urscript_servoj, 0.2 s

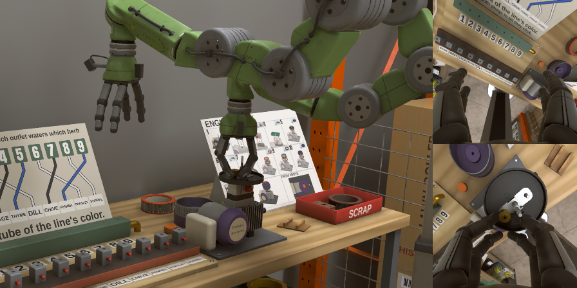R joints -1 -31 74 63 130 135 -79, 441 -190 191, 0 0 -100, -87 -50 0, 16, tips 19 -16 147, 18 17 147, -18 12 146, -18 -11 146. L joints -15 34 51 24 125 140 -121, 627 52 330, 0 0 -100, 14 -99 0, 126, tips 18 74 147, 18 -74 147, -18 -74 147, -18 74 147. Torso joints 847. Base. Camera -259 1416 635, 42 -88 -21, -90 -44 5
servoj([-0.0191, -0.5382, 1.2997, 1.0935, 2.2665, 2.3501, -1.3753]) # right
rq_move(222) # right
set_thumb([0.019, -0.016, 0.147]) # right
set_index([0.018, 0.017, 0.147]) # right
set_middle([-0.018, 0.012, 0.146]) # right
set_ring([-0.018, -0.011, 0.146]) # right
servoj([-0.2632, 0.5889, 0.8941, 0.4257, 2.1899, 2.4517, -2.1146]) # left
rq_move(0) # left
set_thumb([0.018, 0.074, 0.147]) # left
set_index([0.018, -0.074, 0.147]) # left
set_middle([-0.018, -0.074, 0.147]) # left
set_ring([-0.018, 0.074, 0.147]) # left
set_torso([0.847])
set_base([0.000, 0.000, 0.0000])

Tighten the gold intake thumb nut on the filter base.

servoj([-0.0204, -0.4664, 1.2151, 1.1305, 2.2328, 2.3965, -0.9973]) # right
rq_move(255) # right
set_thumb([0.019, -0.004, 0.141]) # right
set_index([0.018, -0.005, 0.137]) # right
set_middle([-0.018, -0.006, 0.137]) # right
set_ring([-0.018, 0.007, 0.137]) # right
servoj([-0.2634, 0.5911, 0.8913, 0.4257, 2.1907, 2.4504, -2.1133]) # left
set_base([0.000, 0.000, -0.0007])
